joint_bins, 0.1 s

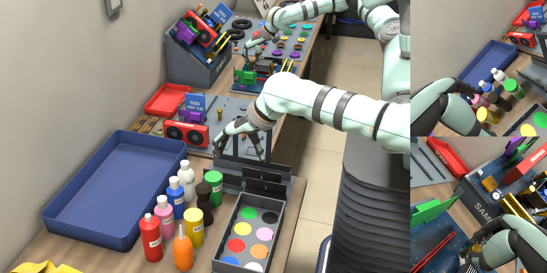R joints 82 88 -77 95 93 -50 44, 602 -383 64, -2 0 -100, 100 9 -2, 10, tips 13 28 104, 20 48 105, 5 52 105. L joints 70 128 -46 123 -90 66 -173, 424 407 234, -6 0 -100, -100 -1 6, 81, tips 13 10 103, 18 -89 104, 3 -90 105. Torso joints 159. Base. Camera 216 1151 841, 30 -76 -58, -94 -34 -4

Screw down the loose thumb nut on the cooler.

134 121 125 131 119 94 191 0 128 128 128 128 128 128 128 128 128 128 128 128 128 128 128 128 255 128 128 128 128 128 128 128 128 128 128 128 128 128
